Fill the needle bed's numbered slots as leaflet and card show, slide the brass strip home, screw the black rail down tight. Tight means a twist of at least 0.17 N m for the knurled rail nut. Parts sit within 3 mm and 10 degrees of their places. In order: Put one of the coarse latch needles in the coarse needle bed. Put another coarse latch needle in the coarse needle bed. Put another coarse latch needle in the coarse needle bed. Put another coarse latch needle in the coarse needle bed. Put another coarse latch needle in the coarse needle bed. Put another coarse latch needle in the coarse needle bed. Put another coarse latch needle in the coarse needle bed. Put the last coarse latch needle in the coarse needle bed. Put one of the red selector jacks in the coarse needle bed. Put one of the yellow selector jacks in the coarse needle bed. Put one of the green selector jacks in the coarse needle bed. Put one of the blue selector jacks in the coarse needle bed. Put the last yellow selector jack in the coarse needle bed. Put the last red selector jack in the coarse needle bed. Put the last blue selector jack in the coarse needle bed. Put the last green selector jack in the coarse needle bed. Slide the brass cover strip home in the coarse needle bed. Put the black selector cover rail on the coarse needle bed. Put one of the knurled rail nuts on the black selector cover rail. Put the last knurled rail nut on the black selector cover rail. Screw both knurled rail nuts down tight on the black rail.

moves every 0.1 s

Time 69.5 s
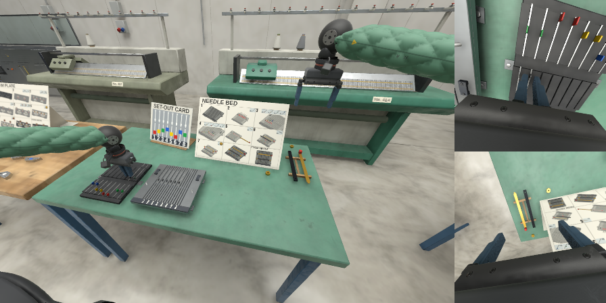C537 R582555400500600500402500518110e662520303 L381635381500600500402500518012e316534282 E512537

L500502498501499500500
L500507498
L500507498
L499504498500500500488
L499501497
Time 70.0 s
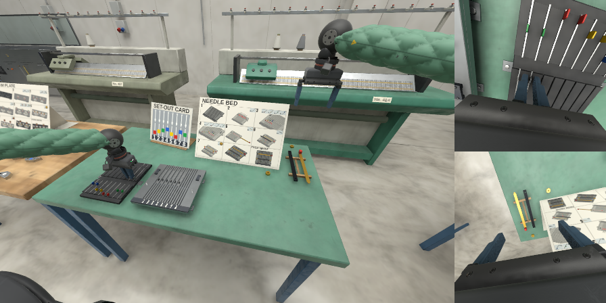C537 R582555400500600500402500518110e662520303 L381639381500600500402500518008e317534283 E512537

hold
hold
L500496498
L500489498
L501480498
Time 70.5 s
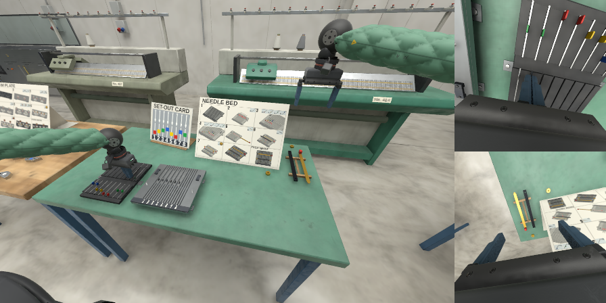C537 R582555400500600500402500518110e662520303 L382637381500600500402500518001e317534282 E512537

L510470495
L523465492
L541474489501500500500
L557487486
L564497485
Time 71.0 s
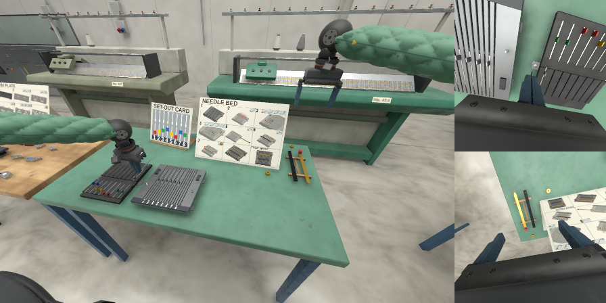C537 R582555400500600500402500518110e663520304 L401626377500600502402499518001e321524288 E512537

L565499485501501499500
L565499485
L565498484e541470551
L564498484501500499500e546474552
L565499484e549476552
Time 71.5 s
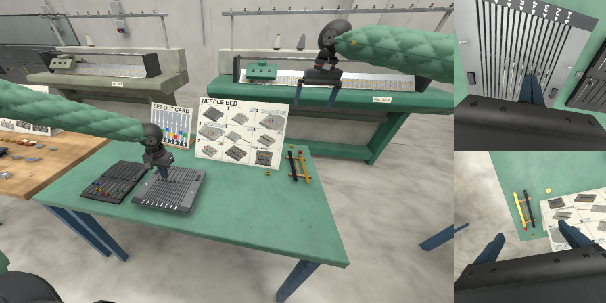C537 R582555400500600500402500518110e662519303 L433626370500600503402499518001e339505311 E512537

L558503486501501499500e548482548
L547506489e542490541
L528510493
L511511497
L502507498
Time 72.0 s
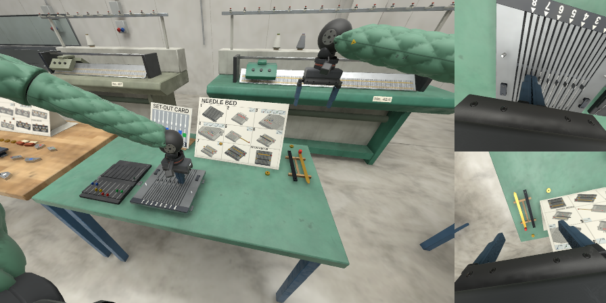C537 R582555400500600500402500518110e661519303 L449631367500600504402500519001e354500327 E512537

hold
hold
hold
L501500500501500500500
L501501501
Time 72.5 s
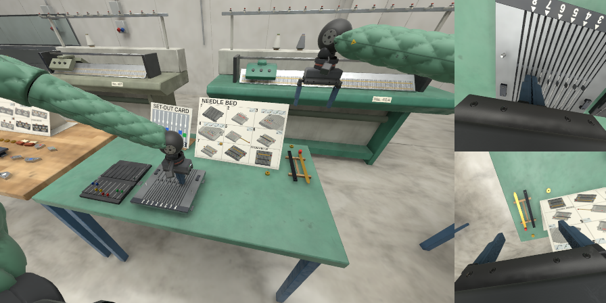C537 R582555400500600500402500518110e662519303 L450632367501600504402500519001e355500327 E512537

L500502500
L500502499
L500502498
L500502499
L500501499498500501500
